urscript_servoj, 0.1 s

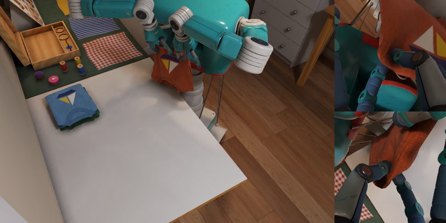R joints 98 43 -58 126 123 -86 120, 232 -63 220, -27 12 -96, 94 -20 -29, 4, tips 0 -7 124, 84 0 118, 0 10 124, -75 0 122. L joints 108 43 -68 124 -51 84 90, 227 66 222, -27 -1 -96, 93 -25 -26, 2, tips 0 8 123, 75 0 122, 0 -7 124, -75 0 122. Torso joints 368. Base. Camera 1077 497 982, -55 -34 -76, -53 85 0
servoj([1.7063, 0.7546, -1.0090, 2.2060, 2.1472, -1.5060, 2.0906]) # right
rq_move(247) # right
set_thumb([0.000, -0.007, 0.124]) # right
set_index([0.084, 0.000, 0.118]) # right
set_middle([0.000, 0.010, 0.124]) # right
set_ring([-0.075, 0.000, 0.122]) # right
servoj([1.8832, 0.7590, -1.1787, 2.1704, -0.8933, 1.4643, 1.5655]) # left
rq_move(250) # left
set_thumb([0.000, 0.008, 0.123]) # left
set_index([0.075, 0.000, 0.122]) # left
set_middle([0.000, -0.007, 0.124]) # left
set_ring([-0.075, 0.000, 0.122]) # left
set_torso([0.368])
set_base([0.000, 0.000, 0.0000])

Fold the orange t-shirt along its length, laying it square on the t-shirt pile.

servoj([1.7064, 0.7548, -1.0086, 2.2048, 2.1483, -1.5070, 2.0897]) # right
rq_move(255) # right
set_thumb([0.000, 0.007, 0.116]) # right
set_index([0.085, 0.000, 0.118]) # right
set_middle([0.000, -0.009, 0.113]) # right
set_ring([-0.075, 0.000, 0.121]) # right
servoj([1.8831, 0.7583, -1.1782, 2.1707, -0.8927, 1.4632, 1.5666]) # left
rq_move(255) # left
set_thumb([0.000, -0.004, 0.116]) # left
set_middle([0.000, 0.011, 0.112]) # left
set_base([0.000, 0.000, -0.0003])
